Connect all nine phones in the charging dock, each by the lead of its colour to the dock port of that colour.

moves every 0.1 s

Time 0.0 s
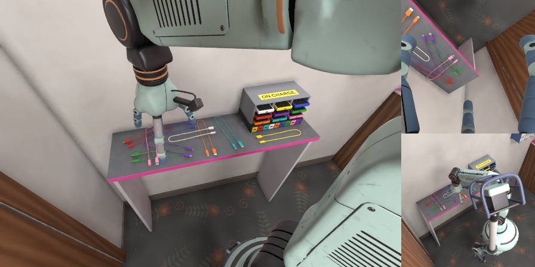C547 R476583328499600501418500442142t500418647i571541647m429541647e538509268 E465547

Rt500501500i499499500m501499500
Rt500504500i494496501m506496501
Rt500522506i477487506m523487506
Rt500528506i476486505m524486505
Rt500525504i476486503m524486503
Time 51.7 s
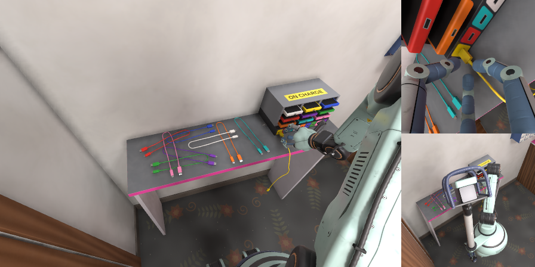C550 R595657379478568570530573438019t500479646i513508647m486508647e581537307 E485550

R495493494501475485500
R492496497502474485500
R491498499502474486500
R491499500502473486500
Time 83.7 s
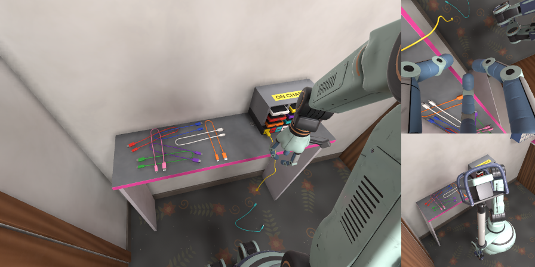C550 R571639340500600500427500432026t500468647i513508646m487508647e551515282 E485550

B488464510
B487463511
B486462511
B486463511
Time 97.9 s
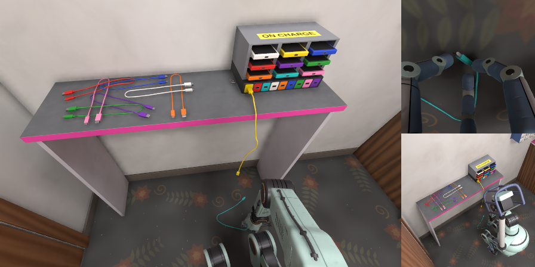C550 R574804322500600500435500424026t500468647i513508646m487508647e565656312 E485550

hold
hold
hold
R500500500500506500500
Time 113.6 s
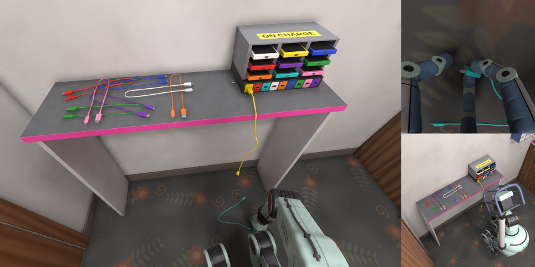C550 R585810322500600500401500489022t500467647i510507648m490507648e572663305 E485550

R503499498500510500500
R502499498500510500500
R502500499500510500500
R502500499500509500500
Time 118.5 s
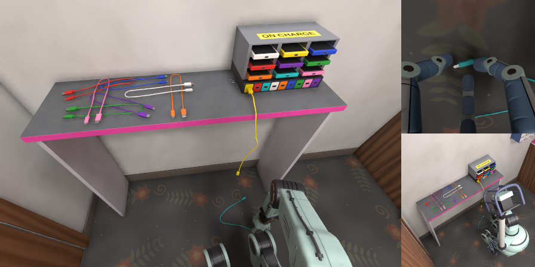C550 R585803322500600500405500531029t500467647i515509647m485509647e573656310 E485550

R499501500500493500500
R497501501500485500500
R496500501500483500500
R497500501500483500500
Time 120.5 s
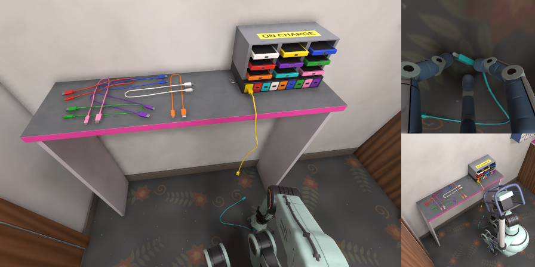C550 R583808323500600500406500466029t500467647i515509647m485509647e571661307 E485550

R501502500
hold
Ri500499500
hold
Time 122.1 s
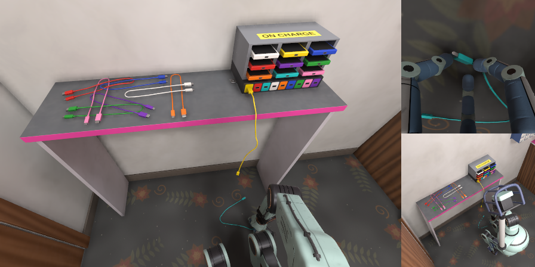C550 R582807322500600500403500476029t500467647i515508647m485509647e571660308 E485550

R500502498500503500500
R501502499500505500500
R501501500500508500500
R501501501500509500500
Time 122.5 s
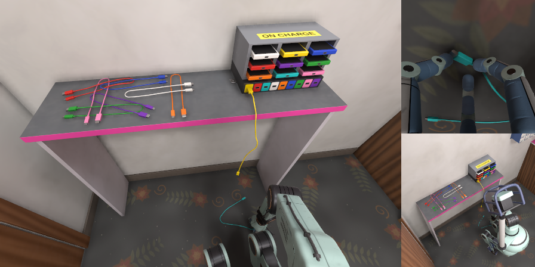C550 R583808322500600500401500484028t500467647i514508647m485509647e571660307 E485550

R501502500500508500500
R502503499
R502503498
R502503497
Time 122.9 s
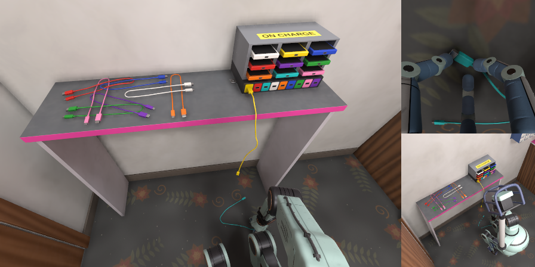C550 R583809321500600500400500492028t500467647i514508647m485509647e572662306 E485550

R502503498
hold
R500500500
hold
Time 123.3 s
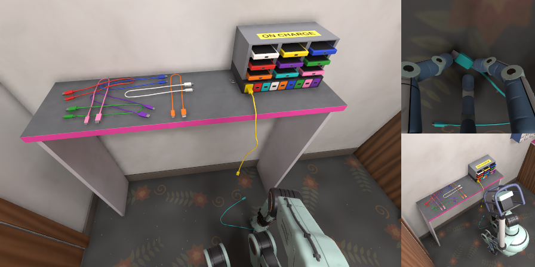C550 R584809321500600500400500491029t500467647i515508647m485509647e572662306 E485550

hold
R499499499500504500500
R499499498500509500500
R499499497500511500500
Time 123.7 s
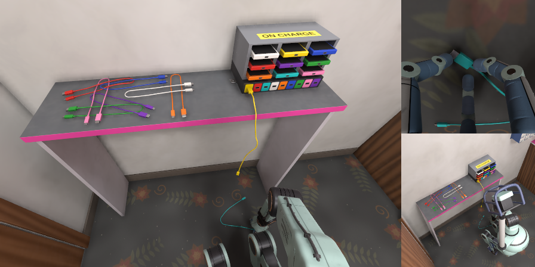C550 R583809320500600500400500498029t500467647i515508647m485509647e572662306 E485550

R499500497500509500500
R499501498500506500500
R500502499
R500502500
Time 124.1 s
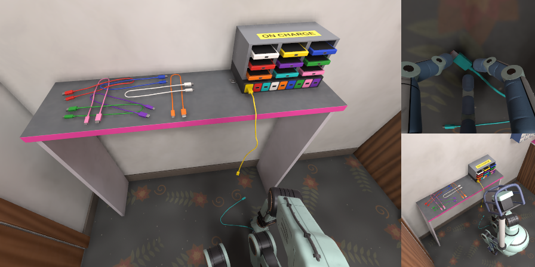C550 R583810319500600500400500507029t500467647i515508647m485509647e572662306 E485550

R500502500t500501500
R500502500t500501499
R500502500t500502499
R500502500t500502499
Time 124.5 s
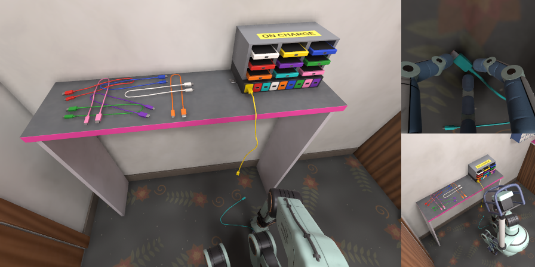C550 R583810319500600500400500507028t500468646i515508647m485509647e572663305 E485550

hold
Ri501500500
Rt500501501
hold
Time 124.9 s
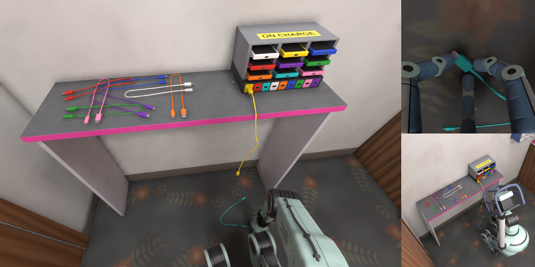C550 R583810320500600500400500507028t500469646i515509647m485509647e572663305 E485550

R500499499t500501502
R499497499499500500500t500500501
hold
R500499500500500500500t500499499
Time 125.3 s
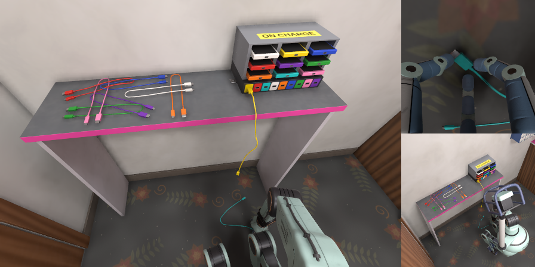C550 R583809319500600500400500507028t500469648i515509647m485509647e571662306 E485550

Rt500498498
hold
R500500500t500499500
R500499500t500500501
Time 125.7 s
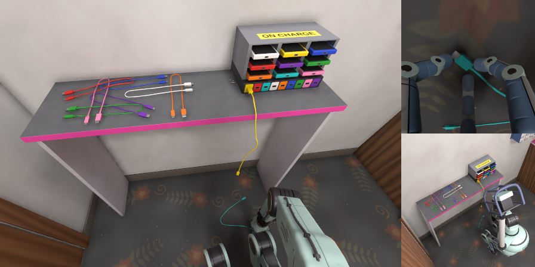C550 R583809319500600500400500507029t500467646i515509647m485509647e572662306 E485550

R500496500t500501501
R500494501
hold
R500499499
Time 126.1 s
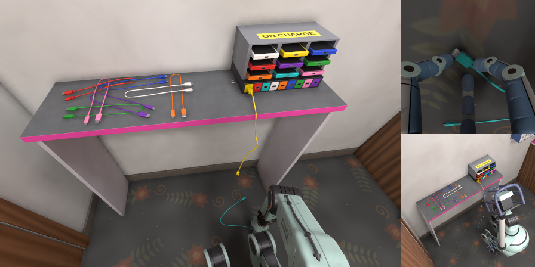C550 R583808320500600500400500507029t500468647i515509647m485509647e572660307 E485550

hold
hold
hold
hold
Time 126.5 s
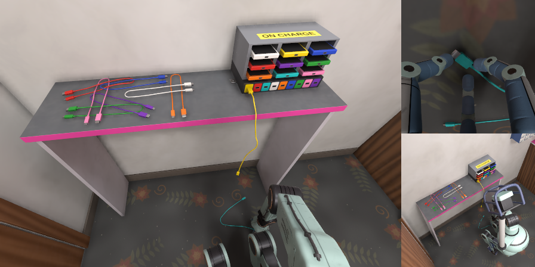C550 R583808319500600500400500507029t500468647i515509647m485509647e572660307 E485550

hold
hold
hold
hold
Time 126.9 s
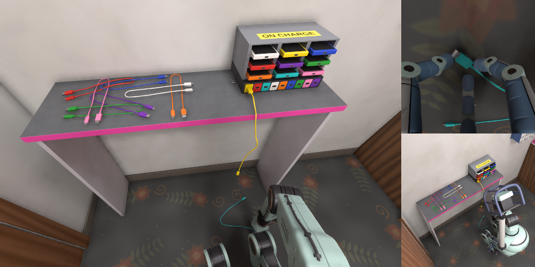C550 R583808319500600500400500507029t500468647i515509647m485509647e572660307 E485550

hold
hold
hold
hold
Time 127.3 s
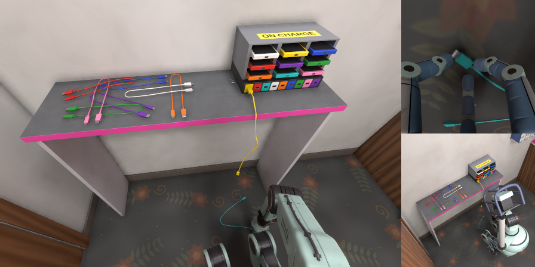C550 R583808319500600500400500507029t500468647i515509647m485509647e572660307 E485550

hold
hold
hold
hold
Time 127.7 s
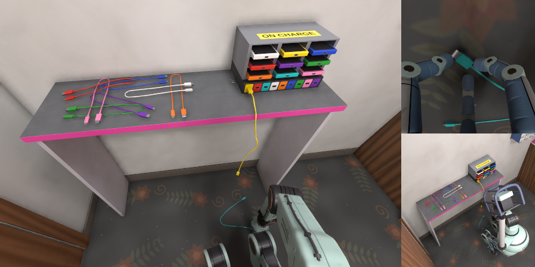C550 R583808319500600500400500507029t500468647i515509647m485509647e572660307 E485550

hold
hold
R500500500500504500500
R499499500500508500500
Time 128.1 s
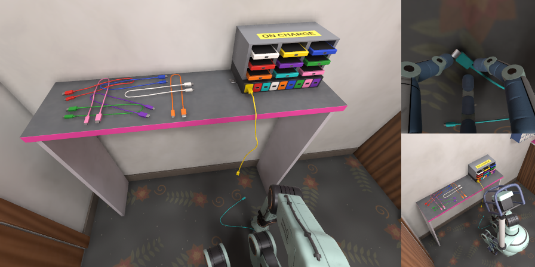C550 R583808319500600500400500510029t500468647i515509647m485509647e572660307 E485550

R499498500500509500500
R499498500500510500500
R500499500500510500500
R500500500500509500500
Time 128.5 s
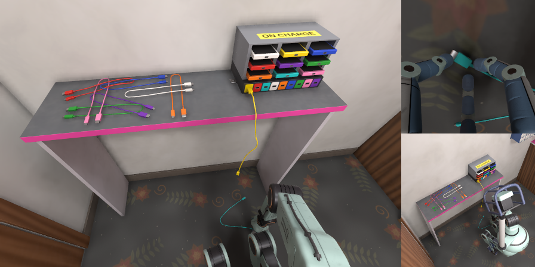C550 R583807319500600500403500524029t500468647i515509647m485509647e572659308 E485550

R499501500500510500500
R499501500500509500500
R500505500500505500500
R500508499
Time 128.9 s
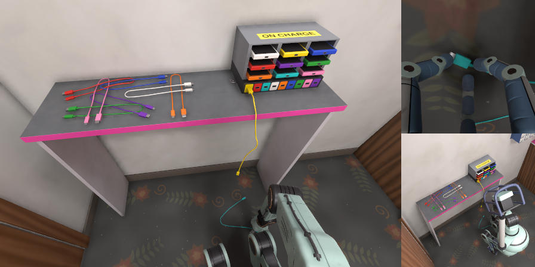C550 R583808319500600500407500535029t500468647i515509647m485509647e572660307 E485550

R500507499
R500504501
R500503501
Rt500501499
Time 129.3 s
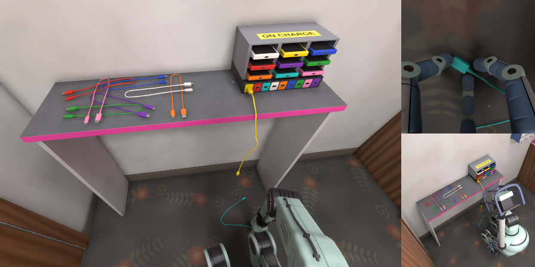C550 R583810319500600500407500536029t500467647i515509647m485509647e571663305 E485550

R500502500
R500502500500500500500t500502499
R500501500t500503499
Rt500503500
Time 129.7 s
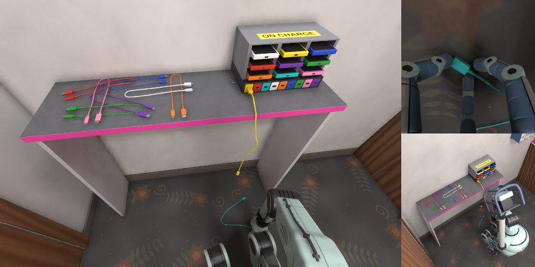C550 R583810319500600500407500536029t500468646i515509647m485509647e571663305 E485550

hold
Rt500500501i498499500m502499500
Rt500500501i487493496m513493496
hold
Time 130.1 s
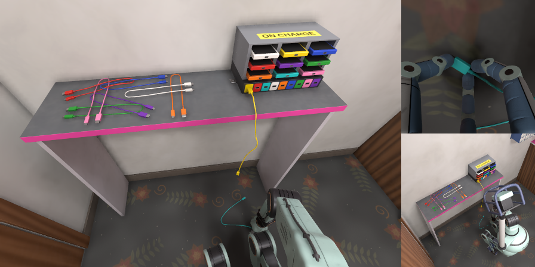C550 R583810319500600500407500536021t500468647i510506646m490506646e571663305 E485550

Rt500499501i489494496m511493496
Ri486491493m515490492
Rt500501500i484490492m516488491
Rt500502499i484489490m516487489
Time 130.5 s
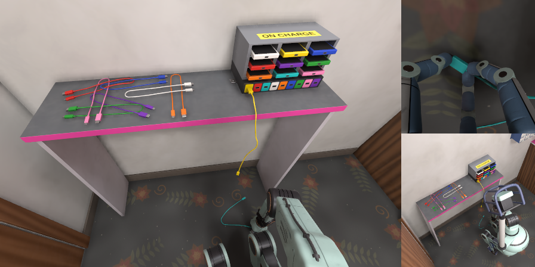C550 R583810320500600500407500536015t500465648i505502645m495502645e571663306 E485550

Rt500504498i482489487m518487485
Rt500509496i481491485
Rt500513496i480493486m519492486
hold
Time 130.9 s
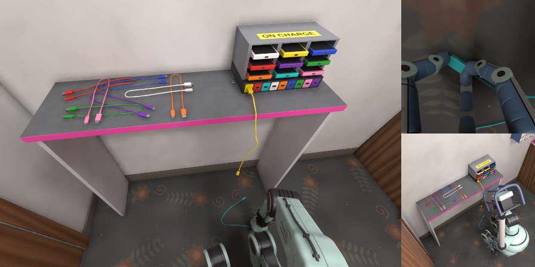C550 R583810320500600500407500536015t500464647i505500644m495500644e571663305 E485550

Rt500509500i497502499m503502499
Rt500512499m503501498
Rt500515498i496501497m504500497
R499501499t500517497i493498495m508498495
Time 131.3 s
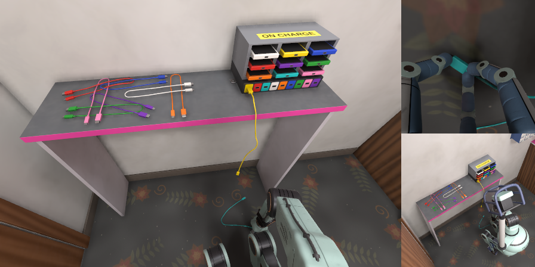C550 R583810319501600500407501536015t500467648i506504645m494504645e571663306 E485550

R499499500t500517495i491496493m511495492
R500497500i488493491m513492490
R501497499t500512494i487490490m513490490
R501497500t500502496m512490490
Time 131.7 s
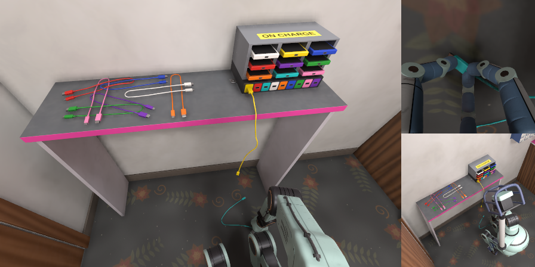C550 R583809319500600500407500536009t500474646i506503644m495503644e571661307 E485550

Rt500497497i488492492m512491491
hold
R500500499t500494504i496501500m503501500
Rt500496505i497503500
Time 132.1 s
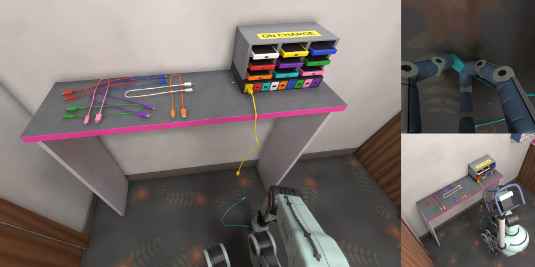C550 R583808319500600500407500536014t500467646i505500644m494500644e572661307 E485550

Rt500499505i496503500
Rt500500503i493502498m507502498
Rt500502501i490502496m511501496
Rt500503497i488500493m514499493
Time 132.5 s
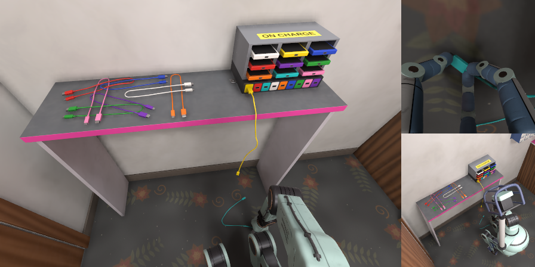C550 R583808319500600500407500536015t500467650i505504645m494504645e572661307 E485550

Rt500500495i489498493
Rt500496496i494498496m507497496
Rt500498496i496498497m504498497
Rt500501500i496498498m503498498
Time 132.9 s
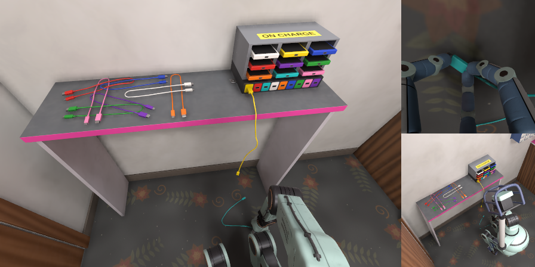C550 R583808319500600500407500536015t500466644i506502644m495502644e572661307 E485550

Rt500502502i494498497m505498497
Ri491498495m508497495
Rt500501501i488497494m511497493
Rt500502501i485497493m513497492
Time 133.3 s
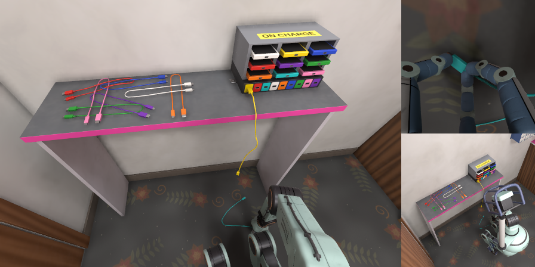C550 R583808319500600500407500536013t500467647i505501644m494501644e572661307 E485550

Rt500503500i492499497m508498496
Rt500504500i496500498m505500498
Rt500504498i497500498m504500498
Ri496500498m505500498
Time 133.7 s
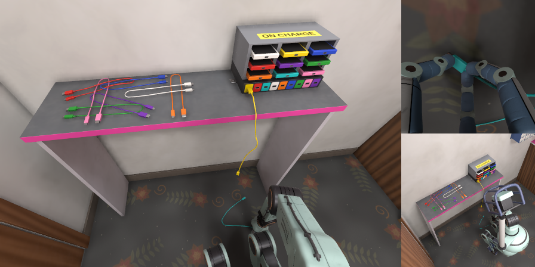C550 R583808319500600500407500536011t500471646i506502644m494502645e572661307 E485550

Rt500501498i493499496m508499496
Rt500511501i490499494m511498494
Rt500507504i488498492m514498492
Ri491498495m510498495
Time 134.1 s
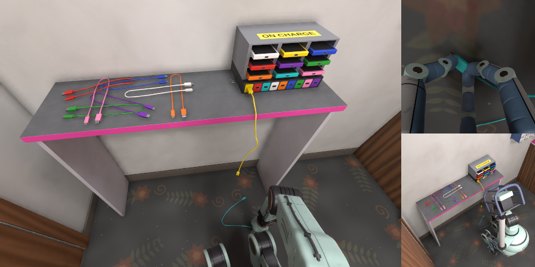C550 R583808319500600500407500536009t500475649i506503644m495503644e572661307 E485550

Ri495498497m505498497
Ri496498498m504498498
Rm504497497
Ri492496496m507495495
Ri489495494m510493493
Ri487493492m513492491
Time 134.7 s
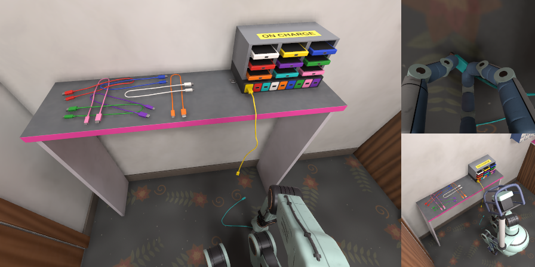C550 R583808319500600500407500536009t500476650i505503645m494503645e572660307 E485550

Ri486493491m514492490
Ri488495492m512494492
Ri494498496m506498496
Ri496499498m504499498
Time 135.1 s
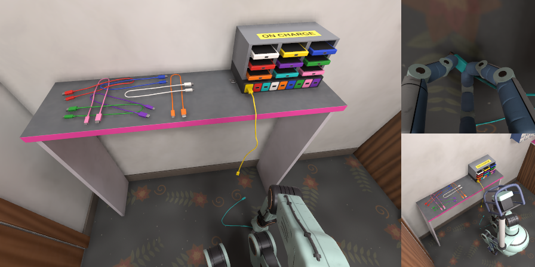C550 R583808319500600500407500536009t500475650i505502644m494502644e572660307 E485550

R500500500i496499498
R500495500i493498496m507497496
R500490500i490496494m510496494
R500487501i488495492m513495492
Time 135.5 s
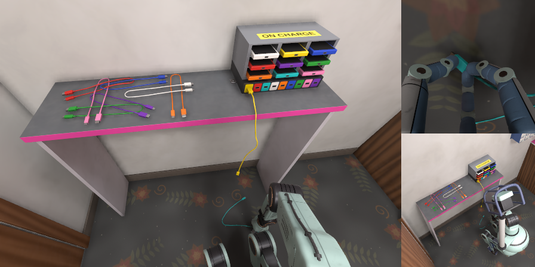C550 R583806319500600500407500536008t500476650i505503645m494503645e572658309 E485550

R500489500i486495491m515494490
R500494500i491497494m511496493
Ri495499497m506498497
Ri496499498m504499498
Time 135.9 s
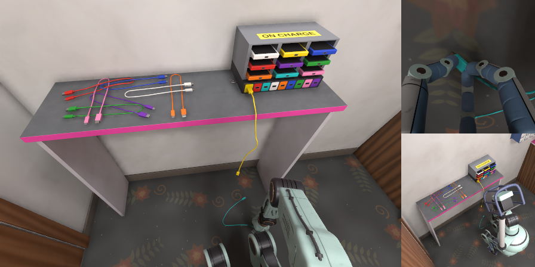C550 R583803319500600500407500536008t500476650i506502644m495502644e572655311 E485550

hold
Rt500518496i493498497m507498496
Ri490497495m510496494
Rt500519494i487496492m512495492
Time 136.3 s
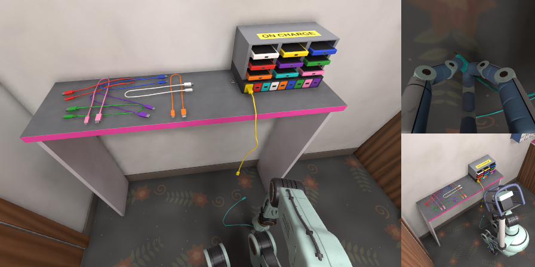C550 R583803319500600500407500536004t500485649i506505645m495505645e572655311 E485550

Rt500521491i485493490m514491490
Rt500522489i486491490m513489490
Rt500520488i487489490m512487490
hold
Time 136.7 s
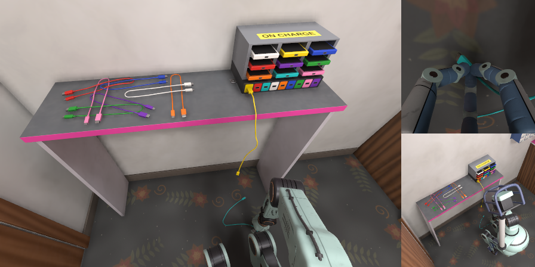C550 R583803319500600500407500536001t500495645i505509646m494509646e572655311 E485550

hold
hold
hold
hold
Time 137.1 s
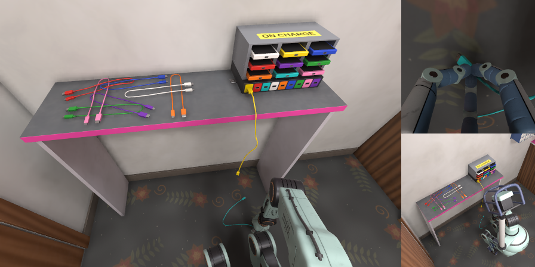C550 R583803319500600500407500536000t500497644i505509646m494509646e572655311 E485550

R499495500
R499489500
R500486501
R499484500
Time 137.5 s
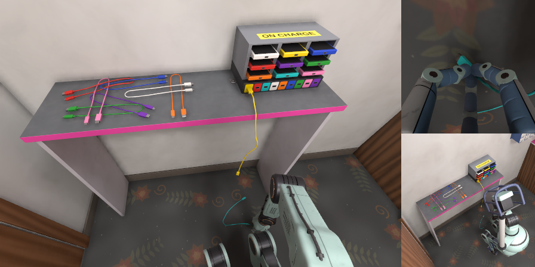C550 R583799319500600500407500536000t500497644i505509646m494509646e573651314 E485550

R498472500498500499500
R497458501496499498500
R497450501495498498500
R497448500495498497500
